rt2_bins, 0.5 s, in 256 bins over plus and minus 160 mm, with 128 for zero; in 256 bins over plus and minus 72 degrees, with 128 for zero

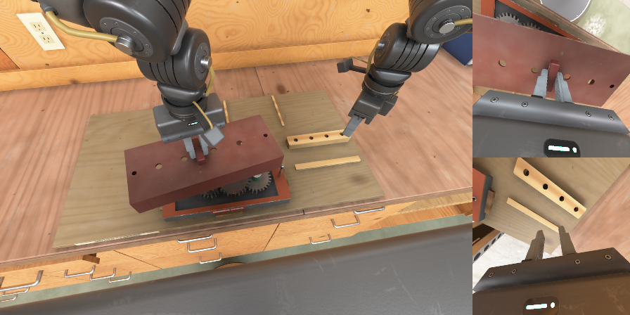R 436 -362 145, 1 1 -100, 71 -70 0, 29. L 390 26 195, 0 1 -100, -19 98 1, 16. Base. Head -9 57. Camera 121 -12 563, 54 -9 -84, -16 -99 0

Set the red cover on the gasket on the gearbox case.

0 128 128 127 128 128 128 188 120 103 124 129 128 111 255 128 128 128 128 128
